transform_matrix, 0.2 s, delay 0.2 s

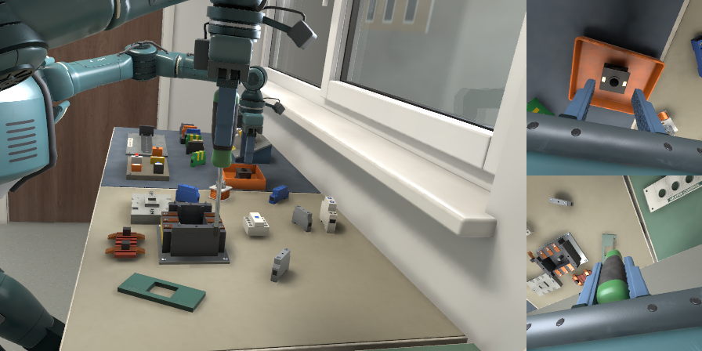R 437 -261 271, 0 1 -100, -14 -99 -1, 29. L 564 363 76, 0 -1 -100, 8 -100 1, 52. Base. Camera 377 -850 402, 19 94 -29, 98 -16 12
right matrix: 0.990 -0.141 0.002 0.437 -0.141 -0.990 0.006 -0.261 0.001 -0.007 -1.000 0.271; gripper: 0.029
left matrix: 0.997 0.082 0.003 0.564 0.082 -0.997 -0.006 0.363 0.002 0.006 -1.000 0.076; gripper: 0.052
base: 0.000 0.000 0.000

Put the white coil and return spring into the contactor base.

right matrix: 0.990 -0.141 0.002 0.437 -0.141 -0.990 0.006 -0.261 0.001 -0.007 -1.000 0.272; gripper: 0.000
left matrix: 0.995 -0.098 0.003 0.546 -0.098 -0.995 -0.006 0.329 0.003 0.006 -1.000 0.111
